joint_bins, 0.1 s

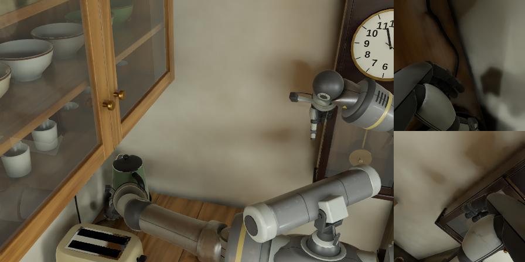R joints 140 11 -67 89 -86 113 -100, 428 53 588, 0 0 -100, 100 0 0, 81, tips 13 -10 103, 18 89 104, 3 90 105, -11 90 102, -24 88 86. L joints 80 74 -103 52 62 -38 -154, 515 784 72, 72 60 -34, 55 -19 82, 40, tips 12 -13 104, 18 -65 105, 3 -66 105, -11 -66 102, -22 -67 92. Torso joints 255. Camera -676 90 1177, 84 23 -49, 27 -96 1

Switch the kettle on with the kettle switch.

128 128 128 128 128 128 128 255 128 128 128 128 128 128 128 128 128 128 128 128 128 128 128 129 130 128 131 126 126 128 130 128 130 128 128 126 128 128 127 128 128 126 128 128 126 128 128
